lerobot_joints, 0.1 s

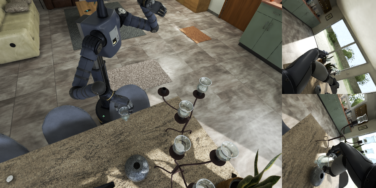R joints -13 45 48 119 -112 88 134, 393 -512 334, 23 -30 -93, 83 56 3, 38, tips 16 19 124, 21 70 125, 4 73 125, -13 71 122, -28 67 109. L joints 62 28 -12 143 53 -85 136, 410 65 708, 23 -97 13, -97 -21 16, 96, tips 15 12 123, 21 -106 124, 4 -106 125, -13 -107 122, -28 -104 102. Torso joints 804. Camera 621 -932 1087, -18 60 -78, 95 30 1
{"right_j1.pos": -13.4, "right_j2.pos": 44.9, "right_j3.pos": 48.5, "right_j4.pos": 119.1, "right_j5.pos": -112.4, "right_j6.pos": 88.1, "right_j7.pos": 133.8, "right_grip.pos": 39, "right_thumb_x.pos": 15.6, "right_thumb_y.pos": 18.6, "right_thumb_z.pos": 124.0, "right_index_x.pos": 20.6, "right_index_y.pos": 69.6, "right_index_z.pos": 125.0, "right_middle_x.pos": 3.9, "right_middle_y.pos": 73.0, "right_middle_z.pos": 125.2, "right_ring_x.pos": -12.9, "right_ring_y.pos": 71.2, "right_ring_z.pos": 121.6, "right_little_x.pos": -27.7, "right_little_y.pos": 67.5, "right_little_z.pos": 109.3, "left_j1.pos": 61.8, "left_j2.pos": 27.9, "left_j3.pos": -11.6, "left_j4.pos": 143.5, "left_j5.pos": 52.8, "left_j6.pos": -85.0, "left_j7.pos": 136.3, "left_grip.pos": 100, "left_thumb_x.pos": 15.0, "left_thumb_y.pos": 11.9, "left_thumb_z.pos": 123.1, "left_index_x.pos": 21.1, "left_index_y.pos": -105.6, "left_index_z.pos": 124.2, "left_middle_x.pos": 4.0, "left_middle_y.pos": -106.2, "left_middle_z.pos": 125.3, "left_ring_x.pos": -12.6, "left_ring_y.pos": -106.9, "left_ring_z.pos": 121.5, "left_little_x.pos": -28.2, "left_little_y.pos": -104.4, "left_little_z.pos": 102.2, "t1.pos": 804.0}

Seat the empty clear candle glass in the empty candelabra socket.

{"right_j1.pos": -6.8, "right_j2.pos": 53.4, "right_j3.pos": 44.9, "right_j4.pos": 116.8, "right_j5.pos": -107.5, "right_j6.pos": 90.8, "right_j7.pos": 138.2, "right_grip.pos": 24, "right_thumb_x.pos": 15.9, "right_thumb_y.pos": 41.3, "right_thumb_z.pos": 118.7, "right_index_x.pos": 20.2, "right_index_y.pos": 57.8, "right_index_z.pos": 122.2, "right_middle_x.pos": 3.7, "right_middle_y.pos": 65.7, "right_middle_z.pos": 123.1, "right_ring_x.pos": -12.6, "right_ring_y.pos": 68.7, "right_ring_z.pos": 121.0, "right_little_x.pos": -27.6, "right_little_y.pos": 67.0, "right_little_z.pos": 109.3, "left_j1.pos": 61.7, "left_j2.pos": 27.9, "left_j3.pos": -11.5, "left_j4.pos": 143.4, "left_j5.pos": 52.9, "left_j6.pos": -85.0, "left_j7.pos": 136.2, "left_grip.pos": 100, "left_thumb_x.pos": 15.0, "left_thumb_y.pos": 11.9, "left_thumb_z.pos": 123.1, "left_index_x.pos": 21.1, "left_index_y.pos": -105.6, "left_index_z.pos": 124.2, "left_middle_x.pos": 4.0, "left_middle_y.pos": -106.2, "left_middle_z.pos": 125.3, "left_ring_x.pos": -12.6, "left_ring_y.pos": -106.9, "left_ring_z.pos": 121.5, "left_little_x.pos": -28.2, "left_little_y.pos": -104.4, "left_little_z.pos": 102.2, "t1.pos": 804.0}
